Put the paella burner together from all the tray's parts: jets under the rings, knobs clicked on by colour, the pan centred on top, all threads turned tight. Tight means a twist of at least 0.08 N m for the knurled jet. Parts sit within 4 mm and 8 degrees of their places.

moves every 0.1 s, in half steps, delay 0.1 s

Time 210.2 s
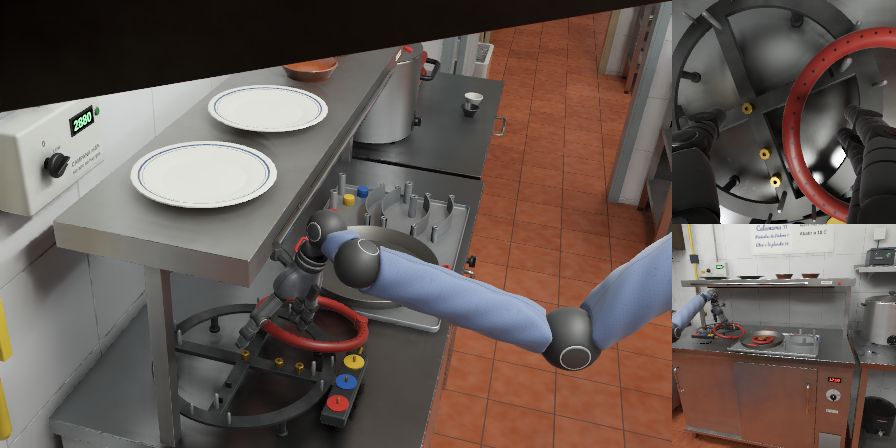C532 R484745549458591500559527576141t500418679i515582680m485580680e629727513

R543498546496484505500
R545500546496490494500i500501499
R543498546496494488500
R543498546497496486500
R542496547495498485500
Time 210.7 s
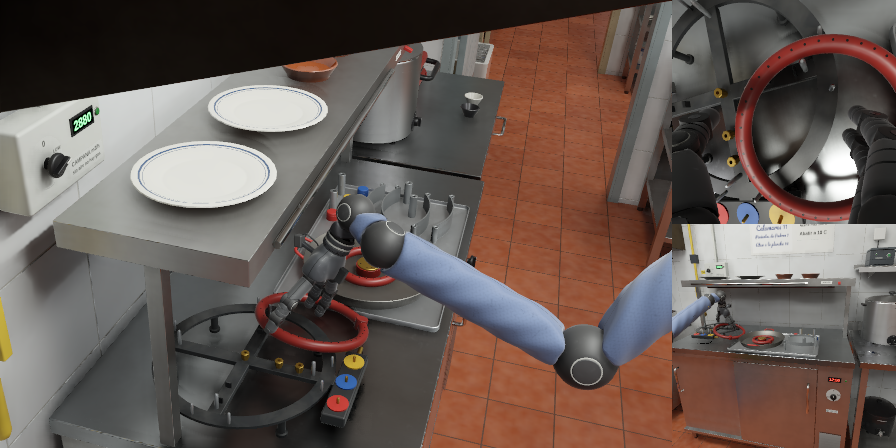C532 R495746562459591492549530582150t500412676i515585678m485585678e632729516

R540496542495498485500
R533494533496496488500
R523496523496496492500
R513496511
R504496501501500498500
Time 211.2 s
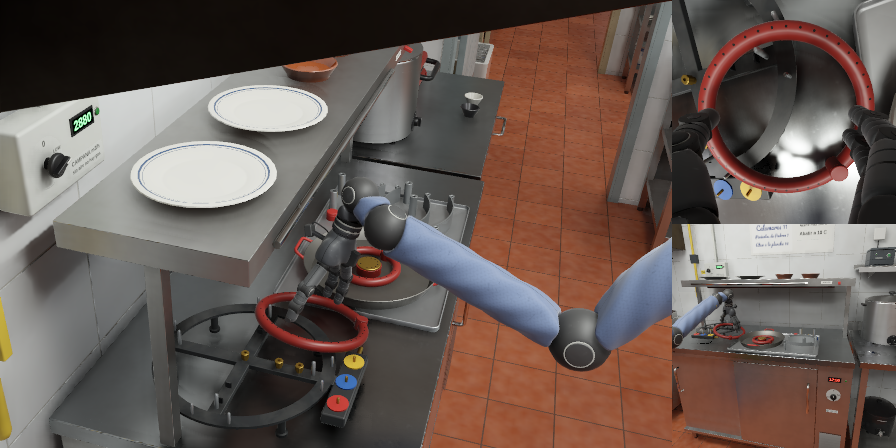C532 R504746571469594487550528582150t500412676i515585678m485585678e632728524

hold
R503496499
hold
hold
R501496496
hold
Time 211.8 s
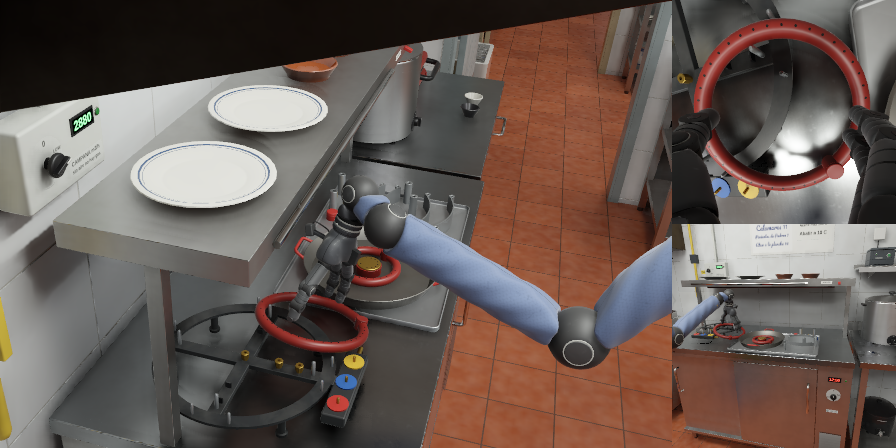C532 R504746571469594488550527582150t500412676i515585678m485585678e632728525

hold
hold
R500510494
R499524491
R500530489
